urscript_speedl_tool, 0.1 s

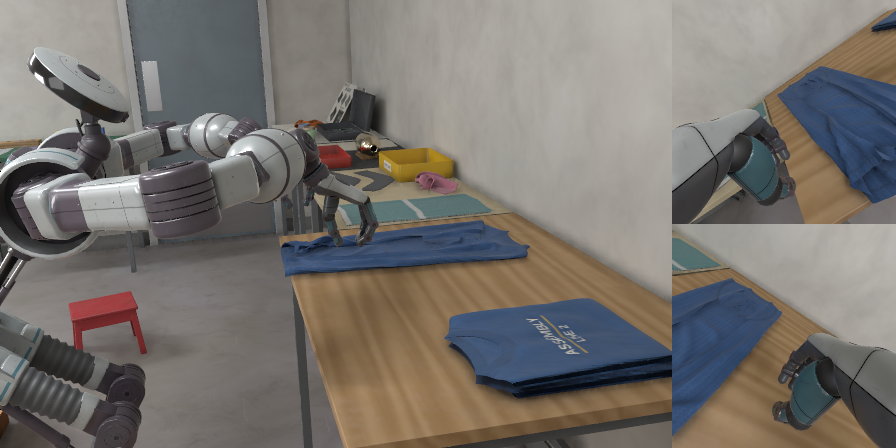R 8 477 1497, 0 100 1, 99 0 12, 30, tips 21 32 153, 30 83 155, 6 83 154. L -143 491 1934, 11 99 0, -99 11 -12, 30, tips 21 -33 153, 30 -83 155, 6 -83 154. Base. Camera 608, -1 28 96, 100 5 0

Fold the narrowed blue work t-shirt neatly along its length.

speedl(in_tool([0.000, 0.000, 0.000, 0.00, 0.00, 0.00]), a=5) # right
rq_move(189) # right
set_thumb([0.000, 0.000, 0.000]) # right
set_index([0.000, 0.000, 0.000]) # right
set_middle([0.000, 0.000, 0.000]) # right
speedl(in_tool([0.115, 0.022, 0.028, 0.09, -0.01, -0.08]), a=5) # left
rq_move(192) # left
set_thumb([0.000, 0.000, 0.000]) # left
set_index([0.000, 0.000, 0.000]) # left
set_middle([0.000, 0.000, 0.000]) # left
set_base([0.000, 0.000, 0.00])
